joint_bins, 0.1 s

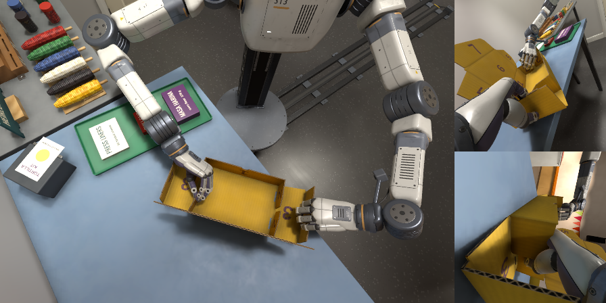R joints 47 68 -60 108 79 -23 -72, 601 -266 837, 80 -5 -60, 8 100 2, 0, tips 14 42 124, 21 56 126, 4 53 126, -13 52 120, -28 51 110. L joints 76 16 -67 44 119 -80 -78, 653 32 874, -4 -29 -96, 15 94 -30, 10, tips 15 -28 125, 20 -52 125, 5 -54 124, -13 -56 122, -28 -58 110. Torso joints 587. Base. Camera 735 -216 1537, -36 5 -93, 1 100 5

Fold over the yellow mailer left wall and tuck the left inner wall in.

128 128 128 128 128 128 128 0 128 128 128 128 128 128 128 128 128 128 128 128 128 128 128 121 128 136 124 135 127 119 152 128 140 127 128 120 128 128 117 128 128 119 128 129 119 126 128 128 128 128
